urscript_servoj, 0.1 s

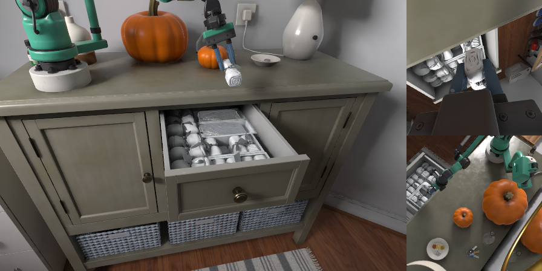R joints -37 44 124 -15 71 -90, 398 244 1052, 41 0 -91, 71 63 32, 22. Camera 678 -306 1233, -44 70 -56, 83 55 3
servoj([-0.6458, 0.7762, 2.1628, -0.2636, 1.2373, -1.5670])
rq_move(183)

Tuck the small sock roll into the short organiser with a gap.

servoj([-0.4871, 0.7993, 2.1997, -0.1000, 1.1872, -1.7291])
rq_move(188)
